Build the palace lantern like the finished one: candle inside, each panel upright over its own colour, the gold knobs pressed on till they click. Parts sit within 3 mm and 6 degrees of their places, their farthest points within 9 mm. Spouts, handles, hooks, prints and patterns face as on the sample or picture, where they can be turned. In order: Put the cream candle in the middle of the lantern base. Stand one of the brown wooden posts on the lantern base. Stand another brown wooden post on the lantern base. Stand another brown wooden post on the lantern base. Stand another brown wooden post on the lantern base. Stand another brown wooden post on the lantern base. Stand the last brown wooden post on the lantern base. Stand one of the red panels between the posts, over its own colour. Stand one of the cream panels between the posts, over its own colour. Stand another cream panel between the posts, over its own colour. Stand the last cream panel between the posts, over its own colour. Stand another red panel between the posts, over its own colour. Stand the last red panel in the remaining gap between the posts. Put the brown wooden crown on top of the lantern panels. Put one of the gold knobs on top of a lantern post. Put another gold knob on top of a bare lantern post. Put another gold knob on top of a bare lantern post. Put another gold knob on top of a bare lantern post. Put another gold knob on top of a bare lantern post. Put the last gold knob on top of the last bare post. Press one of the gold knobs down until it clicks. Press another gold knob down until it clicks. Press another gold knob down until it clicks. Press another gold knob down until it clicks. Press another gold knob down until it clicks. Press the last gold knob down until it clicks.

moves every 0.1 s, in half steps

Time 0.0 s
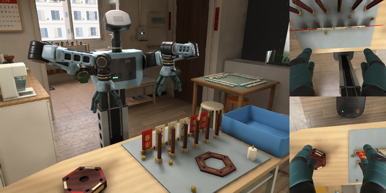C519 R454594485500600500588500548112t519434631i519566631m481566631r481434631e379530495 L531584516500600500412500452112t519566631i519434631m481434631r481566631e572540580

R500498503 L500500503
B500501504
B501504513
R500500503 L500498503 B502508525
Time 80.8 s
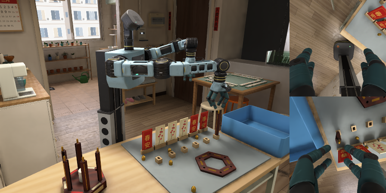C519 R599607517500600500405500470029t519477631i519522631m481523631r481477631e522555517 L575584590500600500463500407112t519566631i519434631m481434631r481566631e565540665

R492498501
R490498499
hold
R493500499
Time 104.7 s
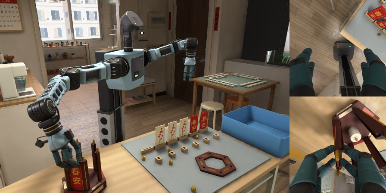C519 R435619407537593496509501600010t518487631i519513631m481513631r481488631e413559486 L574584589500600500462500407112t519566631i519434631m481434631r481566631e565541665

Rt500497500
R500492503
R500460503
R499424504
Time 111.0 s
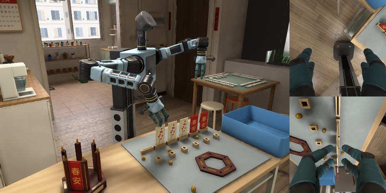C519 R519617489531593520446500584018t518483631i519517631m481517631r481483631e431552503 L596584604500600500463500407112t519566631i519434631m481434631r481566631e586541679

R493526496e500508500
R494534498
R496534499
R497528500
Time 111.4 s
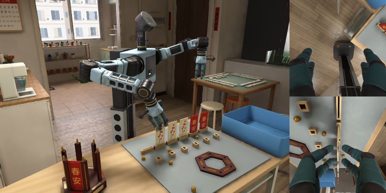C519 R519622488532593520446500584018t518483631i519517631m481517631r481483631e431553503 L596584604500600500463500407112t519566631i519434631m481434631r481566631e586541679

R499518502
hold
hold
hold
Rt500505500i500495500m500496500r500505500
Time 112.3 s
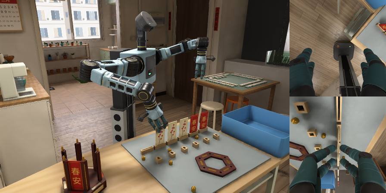C519 R519625488532593520446500584007t518489631i519512631m481513631r481488631e432553502 L596584604500600500463500407112t519566631i519434631m481434631r481566631e586541679

Rt500505500i500495500m500496500r500505500
Rt500505500i500495500m500496500r500505500
Rt501500500i500499500m500496500r500505500
Rt500499500m500496500r500502500
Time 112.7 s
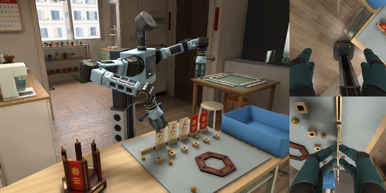C519 R519625488532593520446500584001t519492632i519509632m481509631r481492632e432553502 L596584604500600500463500407112t519566631i519434631m481434631r481566631e586541679

R499494504t500505497i500491496m500494497r500506497
R497470503t500511495i500484492m500488494r500513493
R494440500500502500500t500514493i500479489m500482490r500520489
R479406488500508500500t500513494
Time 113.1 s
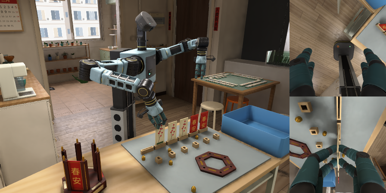C519 R518619488532593519447501585000t519494630i519507631m481508630r481494631e431553504 L596584604500600500463500407112t519566631i519434631m481434631r481566631e586541679

R457388474500516500500r500518490e466500537
R428394452501528498500e456498552
R401412435501540498500e453498562
R386430422501552498500e455496566
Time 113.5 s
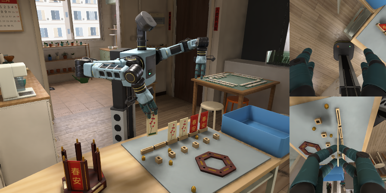C519 R505601478536593513464501593000t519494630i519507631m481508630r481494631e423552512 L596584604500600500463500407112t519566631i519434631m481434631r481566631e586541679

R379442417500560500500e463492563
R378446415502564501500e470492554
R375448415502568501500
R375446415500572500500
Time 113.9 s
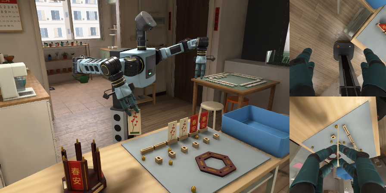C519 R484591463538592499502500600000t519494630i519507631m481508630r481494631e417551523 L596584604500600500463500407112t519566631i519434631m481434631r481566631e586541679

R375448415499574502500
R376448414499574502500e497476516
R376448414499574502500e503476503
R376448414500574500500
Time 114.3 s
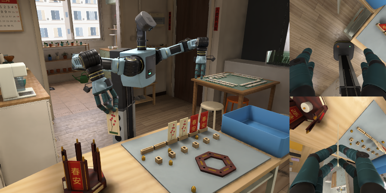C519 R462582447534592483545500589000t519494630i519507631m481508630r481494631e416547526 L596584604500600500463500407112t519566631i519434631m481434631r481566631e586541679

R376446414500572500500
R376448414499570502500
R376450414499566502500
R378464412499562502500
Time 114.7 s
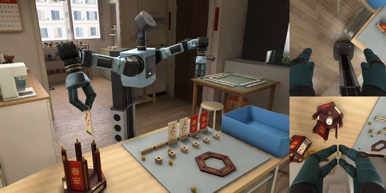C519 R441573431525593472577499564000t519494630i519507631m481508630r481494631e420541522 L596584604500600500463500407112t519566631i519434631m481434631r481566631e586541679

R382484416499556502500
R408520435497540503500
R440546460497526503500
R469542481
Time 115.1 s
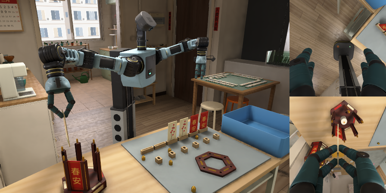C519 R426577420518593467589499545000t519494630i519507631m481508630r481494631e425541513 L596584604500600500463500407112t519566631i519434631m481434631r481566631e586541679

hold
hold
R497500503
hold
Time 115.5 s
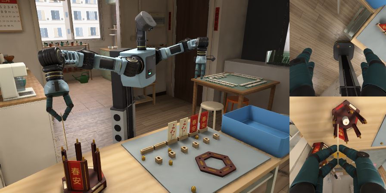C519 R425579419517592466590500544000t519494630i519507631m481508630r481494631e425542513 L596584604500600500463500407112t519566631i519434631m481434631r481566631e586541679

R497500500
R489502491
R482506485
R482510485
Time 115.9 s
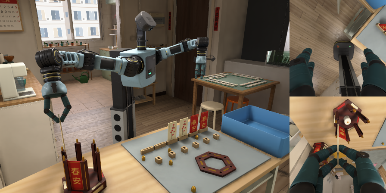C519 R423580417517593466590500544000t519494630i519507631m481508630r481494631e426542511 L596584604500600500463500407112t519566631i519434631m481434631r481566631e586541679

R488516490
R494520498
R497524500
R499522504e494516500
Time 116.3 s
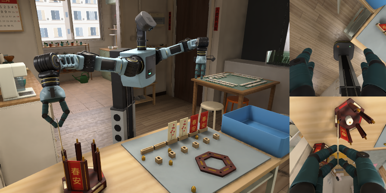C519 R422584416517593466590500544000t519494630i519507631m481508630r481494631e427544509 L596584604500600500463500407112t519566631i519434631m481434631r481566631e586541679

R499520504
R499516504
R497514503
hold
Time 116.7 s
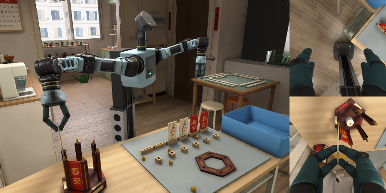C519 R422587416517592466590500544000t519494630i519507631m481508630r481494631e426546510 L596584604500600500463500407112t519566631i519434631m481434631r481566631e586541679

R500502503
R500500503
hold
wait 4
R498496506
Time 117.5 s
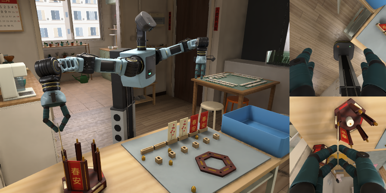C519 R422588416517593466590500544000t519494630i519507631m481508630r481494631e426546510 L596584604500600500463500407112t519566631i519434631m481434631r481566631e586541679

hold
hold
Ri500480489r500517491
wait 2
R500514503
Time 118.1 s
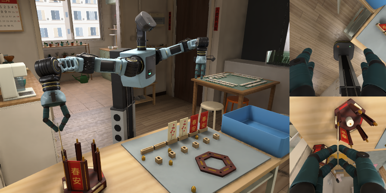C519 R422588416517592466590500544000t519494630i519507631m481508630r481494631e426546510 L596584604500600500463500407112t519566631i519434631m481434631r481566631e586541679

R502532504499500502500
R500554506
R499566504
R499578504
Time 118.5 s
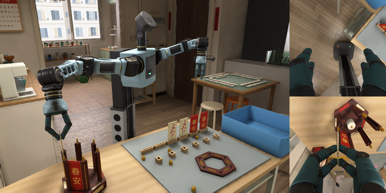C519 R423598416516592465590501544000t519494630i519507631m481508630r481494631e424549511 L596584604500600500463500407112t519566631i519434631m481434631r481566631e586541679

R500586503
R500586503
R500578503
R500562503e501528496
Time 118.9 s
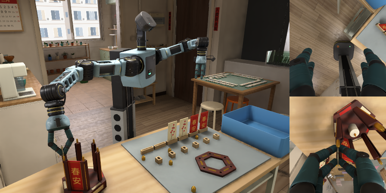C519 R423613416516592465590501544000t519494630i519507631m481508630r481494631e424554511 L596584604500600500463500407112t519566631i519434631m481434631r481566631e586541679

R500546503e501526498
R499530502
R497520503
hold
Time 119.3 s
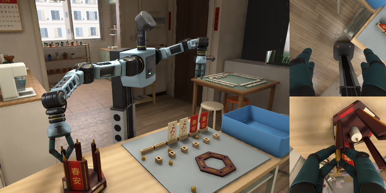C519 R423619416516592465590501544000t518494630i519507631m481508630r481494631e424558511 L596584604500600500463500407112t519566631i519434631m481434631r481566631e586541679

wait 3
Rt500509496i500484492m500487494r500513494
R497498503t500503499i500495498m500495498r500504498
Rt500499500i500501500m500501500r500499500
Rt500497500i500503500m500503500r500497500
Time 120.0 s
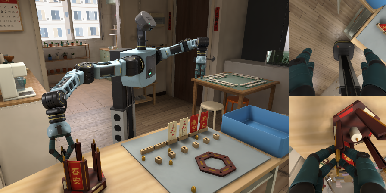C519 R423618416516592465590501544000t518493631i519509631m481509631r481492631e424558511 L596584604500600500463500407112t519566631i519434631m481434631r481566631e586541679

Rt500495500i500505500m500505500r500495500
Rt500493500i500507500m500507500r500492500
Rt500494500m500505500r500494500
Ri500503500
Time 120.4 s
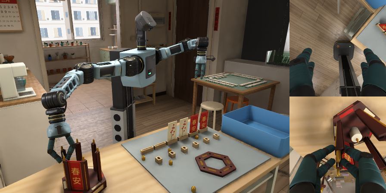C519 R423619416516592465590501544013t518486631i519515631m481515631r481486631e424558511 L596584604500600500463500407112t519566631i519434631m481434631r481566631e586541679

R500490503t500496500i500503500m500503500r500496500
R500464503
R508436506500498500500r500498500
R537414515500492500500
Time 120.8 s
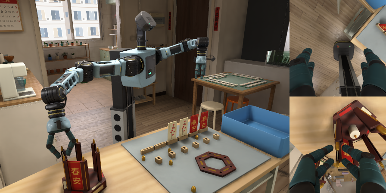C519 R424612416516592466590501544019t518483631i519517631m481517631r481483631e423556511 L596584604500600500463500407112t519566631i519434631m481434631r481566631e586541679

R573410525500482500500
R611434539500472500500e485472530
R635466551500462500500
R646494560501456498500
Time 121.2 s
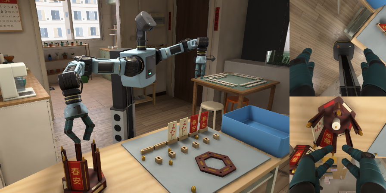C519 R443601423521593468581502559019t518482631i519517631m481517631r481483631e421550516 L596584604500600500463500407112t519566631i519434631m481434631r481566631e586541679

R646506566501452498500
R644510572501448498500
R641510577500444497500e498510499
R641510585501440498500e501512496
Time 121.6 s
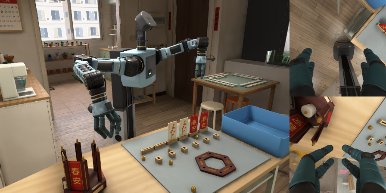C519 R469603435529593477559502581019t518482631i519517631m481517631r481483631e420549518 L596584604500600500463500407112t519566631i519434631m481434631r481566631e586541679

R637510589501438498500e506514487
R634512595501438498500e511510481
R632512598503436497500e512512476
R628512603503436497500e517512470
